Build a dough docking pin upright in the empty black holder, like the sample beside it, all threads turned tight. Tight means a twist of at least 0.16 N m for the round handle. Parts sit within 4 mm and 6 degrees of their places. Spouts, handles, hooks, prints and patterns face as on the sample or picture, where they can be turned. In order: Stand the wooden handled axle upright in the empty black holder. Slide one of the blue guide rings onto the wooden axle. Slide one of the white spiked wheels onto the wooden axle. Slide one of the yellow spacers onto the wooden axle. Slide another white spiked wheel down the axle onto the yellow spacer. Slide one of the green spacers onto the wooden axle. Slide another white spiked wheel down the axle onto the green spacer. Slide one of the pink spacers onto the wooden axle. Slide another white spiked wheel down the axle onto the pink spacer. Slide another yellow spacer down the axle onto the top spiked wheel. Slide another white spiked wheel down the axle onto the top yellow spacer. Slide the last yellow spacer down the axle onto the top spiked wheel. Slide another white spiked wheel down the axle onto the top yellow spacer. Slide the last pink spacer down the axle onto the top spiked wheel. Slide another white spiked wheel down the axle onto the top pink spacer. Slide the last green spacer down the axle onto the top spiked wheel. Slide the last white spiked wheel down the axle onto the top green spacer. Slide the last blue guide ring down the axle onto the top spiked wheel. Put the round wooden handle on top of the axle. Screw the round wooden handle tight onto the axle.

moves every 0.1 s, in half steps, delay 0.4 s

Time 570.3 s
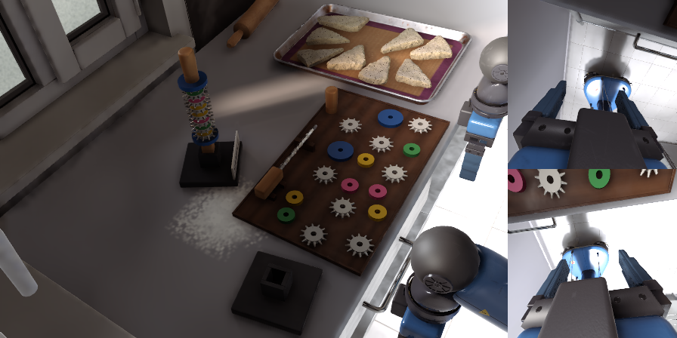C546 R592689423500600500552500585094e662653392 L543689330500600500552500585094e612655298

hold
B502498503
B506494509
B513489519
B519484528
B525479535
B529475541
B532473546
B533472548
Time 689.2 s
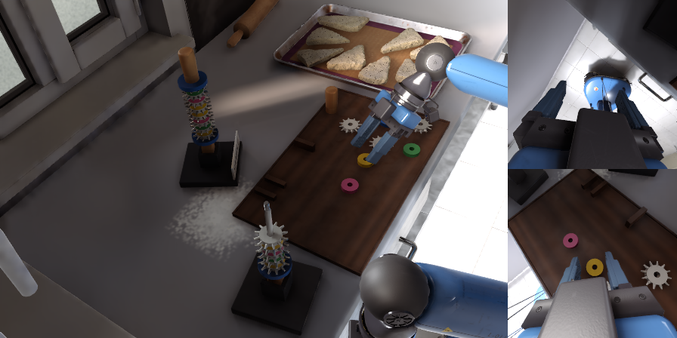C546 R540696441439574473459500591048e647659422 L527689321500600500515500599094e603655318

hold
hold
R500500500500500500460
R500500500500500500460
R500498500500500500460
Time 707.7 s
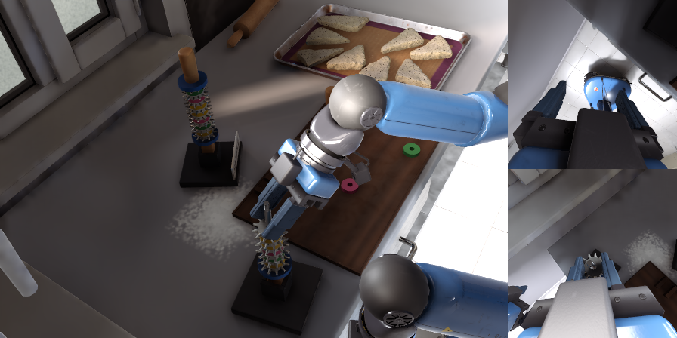C546 R489655365439574473460500592034e595642405 L527689321500600500515500599094e603655318

hold
R518484508
R538472520
R560486538
R573512558
R567534571
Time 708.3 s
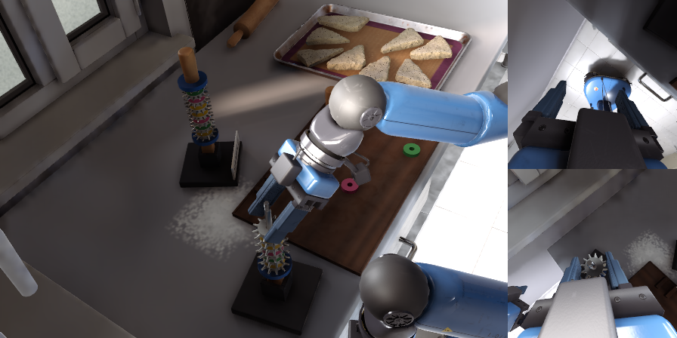C546 R489655365439574473460500592048e595642405 L527689321500600500515500599094e603655318

R553550578
R545558580
R542560580
R544558579
R544558579
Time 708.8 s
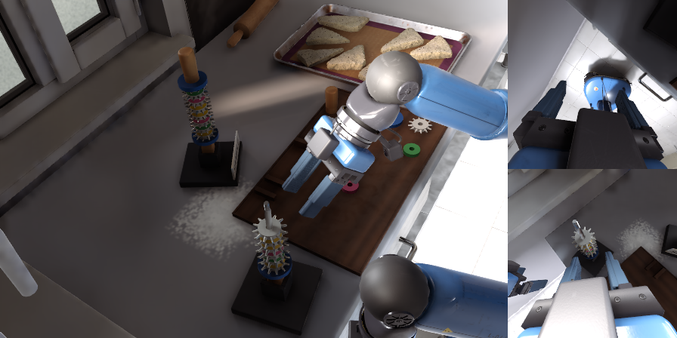C546 R504655377438574473460500592048e607650412 L527689321500600500515500599094e603655318

R544558579
R544558579
R544558579
R542560575
R534564561
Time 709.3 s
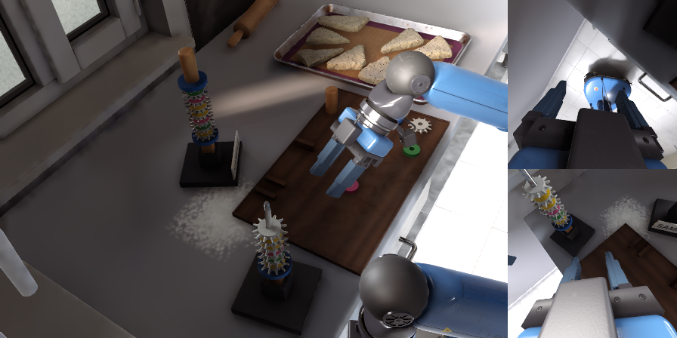C546 R516671400439574473460500592048e626657422 L527689321500600500515500599094e603655318

R525566545
R514552524
R505532509
R501514502
R500504500
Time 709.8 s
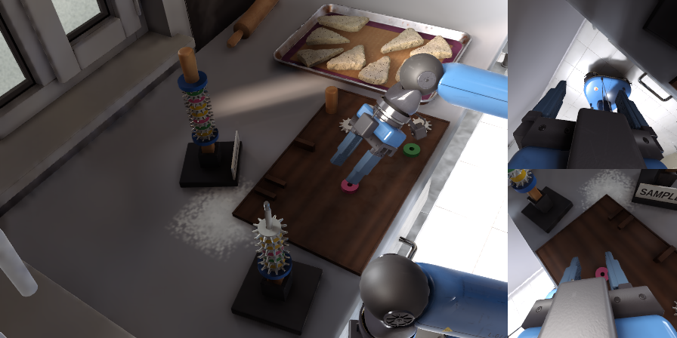C546 R527688420439574473460500591048e641659424 L527689322500600500515500599094e603655318

hold
hold
R501512502
R501522502
R500522500
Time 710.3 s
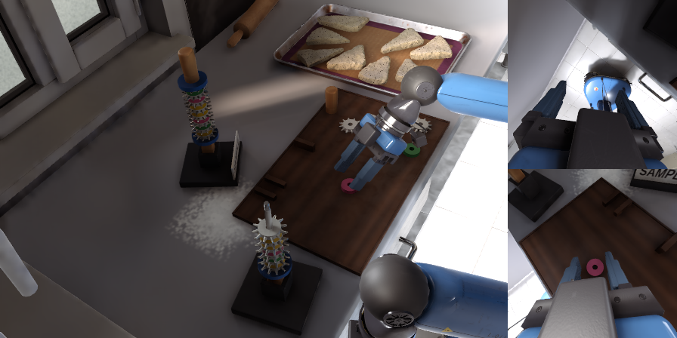C546 R529696424439574473460500592048e643659423 L527689321500600500515500599094e603655318

R500516500
R500510500
hold
hold
R500498500500500500460
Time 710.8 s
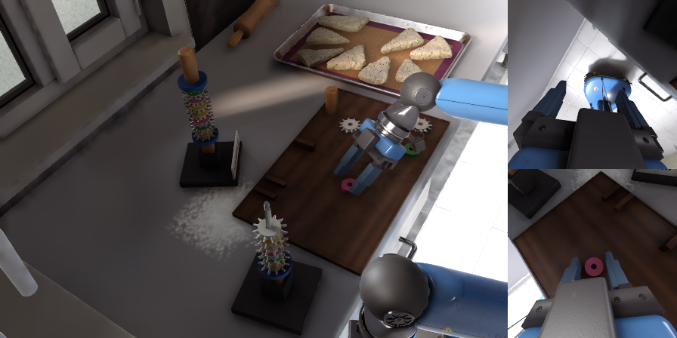C546 R529700424439574473460500592048e644659423 L527689321500600500515500599094e603655318

R500498500500500500460
R500498500500500500460
hold
R500500500500500500462
hold
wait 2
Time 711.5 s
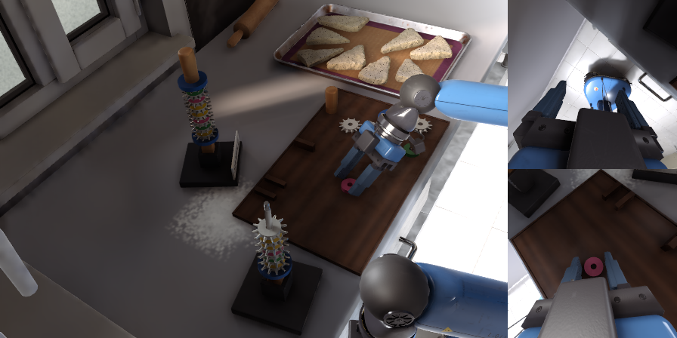C546 R529701424439574473460500592038e643659423 L527689321500600500515500599094e603655318

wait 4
R502502499
hold
hold
R499476498
R496448493
R482430476
R470422457
R462420443
R456424437
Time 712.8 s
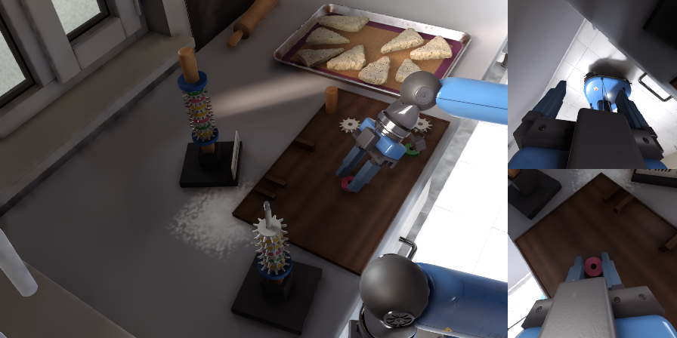C546 R529697423439574473460500592034e644659423 L527689322500600500515500599094e603655318

R456426437
R456426437
R456426437
R456426437
R458426436
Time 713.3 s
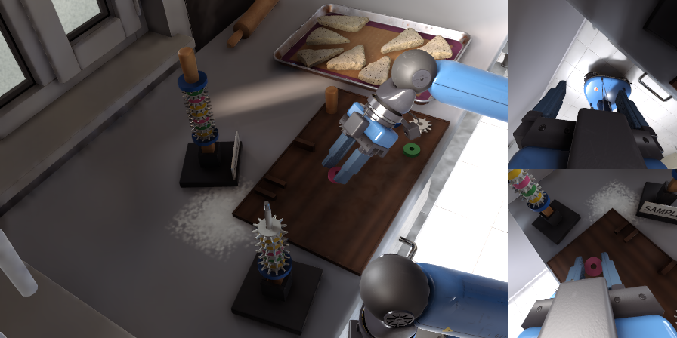C546 R520676410439574474460500592034e633658424 L527689321500600500515500599094e603655318

R458426436
R456426437
R456428437
R455428436
R454434434
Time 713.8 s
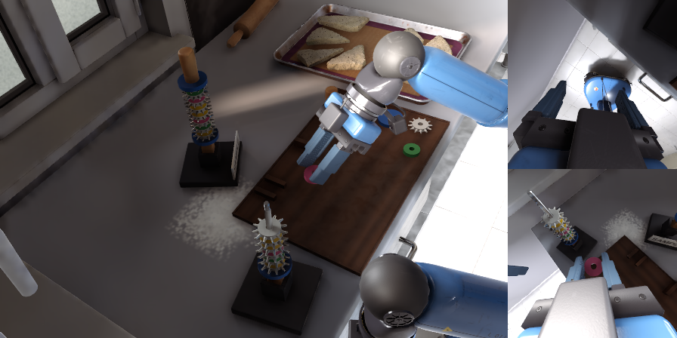C546 R507656392439574473460500592034e614653419 L527689322500600500515500599094e603655318

R454460434
R458486436
R470500455
R484506475
R492506490
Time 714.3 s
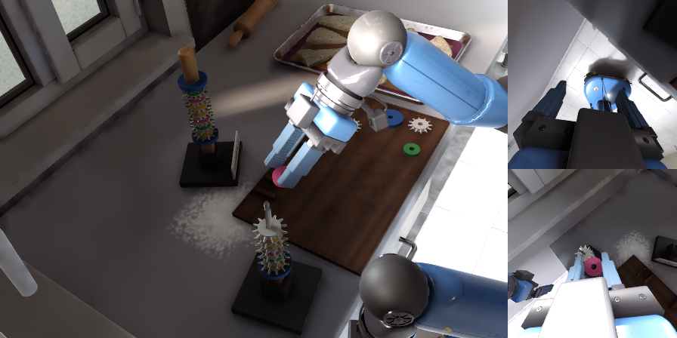C546 R495637374439574473460500592034e594642409 L527689321500600500515500599094e603655318

hold
hold
hold
hold
R501504497
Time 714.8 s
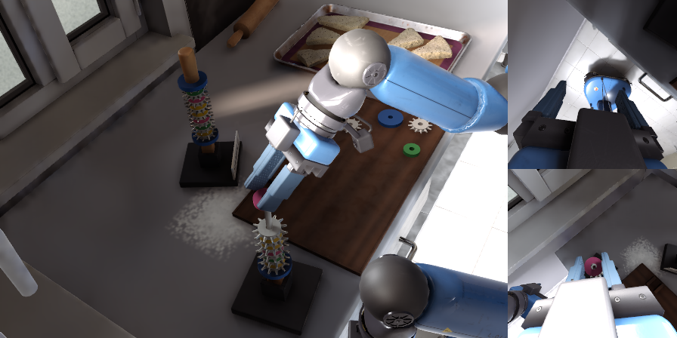C546 R489638365439574473460500592034e589637403 L527689321500600500515500599094e603655318

R501508497
R500510500
R501510502
R501510502
R500512500
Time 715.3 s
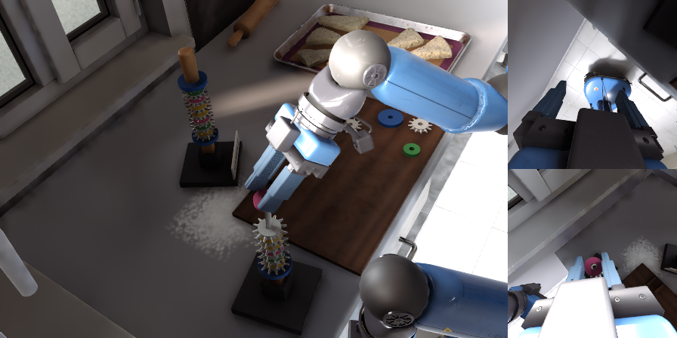C546 R489638365439574473460500592034e589637403 L527689321500600500515500599094e603655318

R500512500
R502510499
R502510499
R500510500
hold
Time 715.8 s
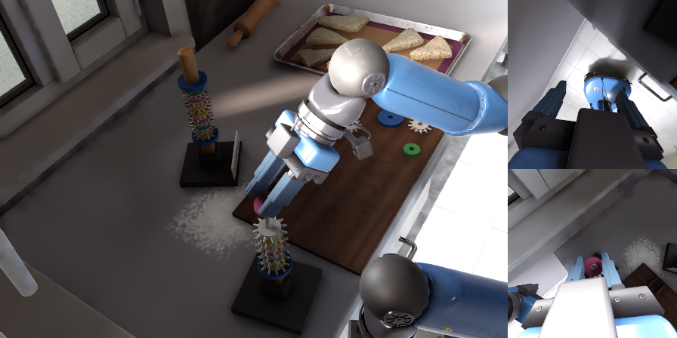C546 R489642365439574473460500592034e590638404 L527689321500600500515500599094e603655318

hold
hold
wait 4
R503516501
R503532501
R500536500
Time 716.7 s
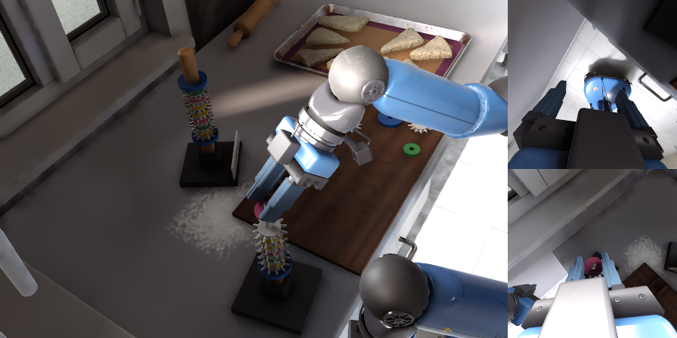C546 R489644365439574473460500592034e591639404 L527689321500600500515500599094e603655318

R500530500
R502522499
R500512500500500500514
R500506500
hold
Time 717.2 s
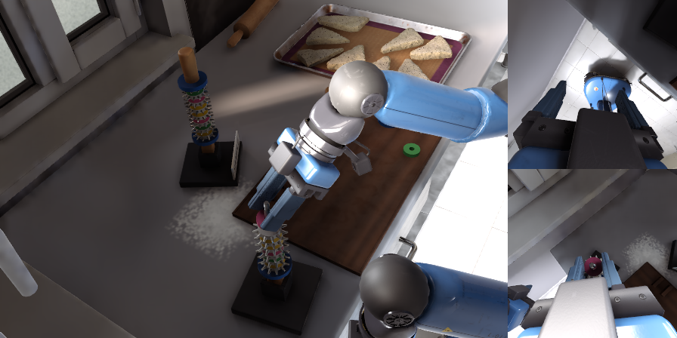C546 R489650365439574473460500592034e593640405 L527689321500600500515500599094e603655318

hold
hold
hold
hold
hold
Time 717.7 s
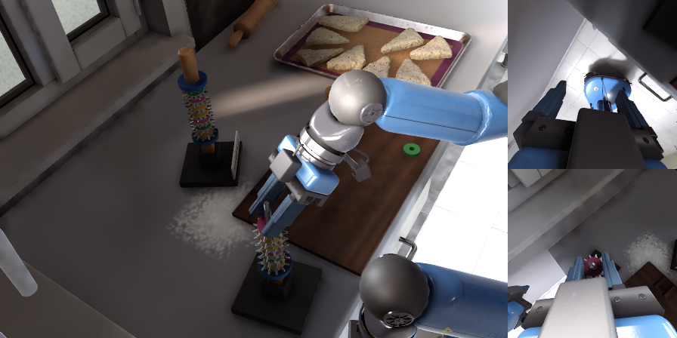C546 R489653365439574473460500592042e594641405 L527689321500600500515500599094e603655318

R518484508
R536472519
R554482539
R564500558
R558518575500502500500
R545528585500504500500
R536536590499504498500
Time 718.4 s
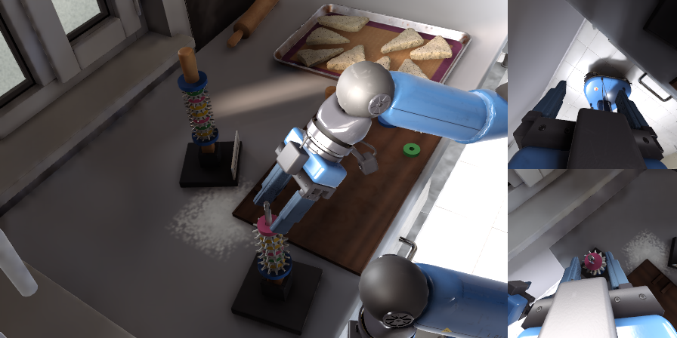C546 R492650367439574473460500592048e596643406 L527689321500600500515500599094e603655318

R532538590499504498500
R532538590500504500500
R532536590500504500500
R533536592500504500500
R533534592
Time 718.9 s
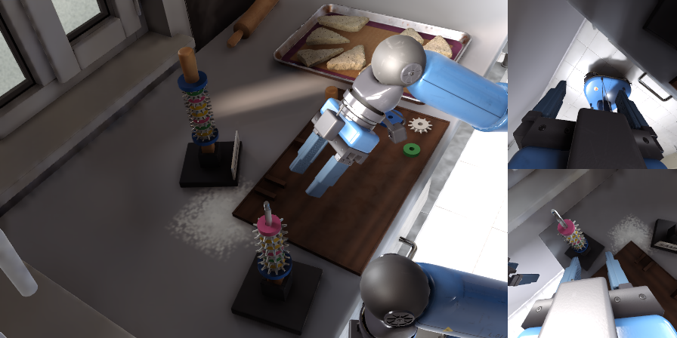C546 R507655388438574474462500592048e610652416 L527689322500600500515500599094e603655318

R533536592502504499500
R532536590502506499500
R532536590
R532536590500504500500
R534536591500504500500
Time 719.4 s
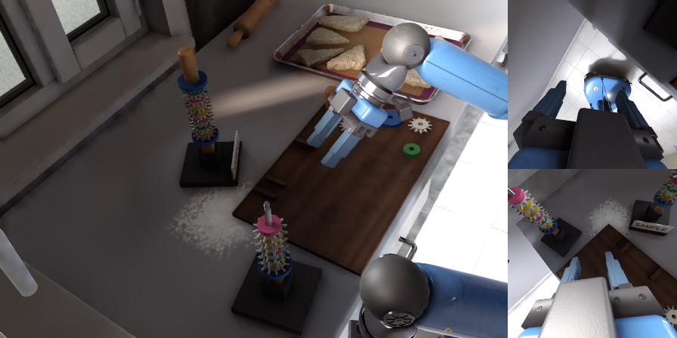C546 R515665413437574476465501594048e624657424 L527689321500600500515500599094e603655318

R534538591500504500500
R532536590501504502500
R532536590502504499500
R532538590502506499500
R530540586
